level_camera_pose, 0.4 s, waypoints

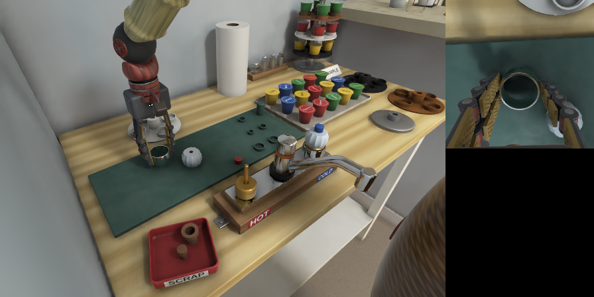R -178 422 528, 0 100 0, 81 0 58, 55. Camera 471, -1 62 78, 100 2 0
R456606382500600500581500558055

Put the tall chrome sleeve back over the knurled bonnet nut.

R467589374500600500581500558050
